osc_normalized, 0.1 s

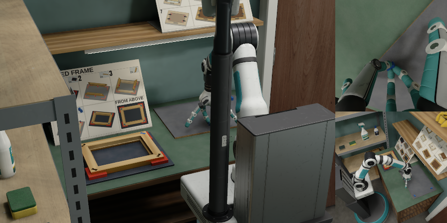R 586 -97 36, 1 0 -100, 97 -24 1, 6, tips 0 -10 146, 107 -35 133, 7 9 146, -6 9 146, -107 -35 134. Base. Camera -1056 694 976, 84 -31 -44, -35 -94 -2

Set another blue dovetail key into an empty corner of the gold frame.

[-0.022, 0.037, 0.060, 0.000, -0.002, 0.028, 1.00, 0.000, 0.000, 0.000, -0.011, 0.004, 0.009, 0.000, 0.000, 0.000, 0.000, 0.000, 0.000, 0.013, 0.006, 0.010, 0.000, 0.000, 0.000]
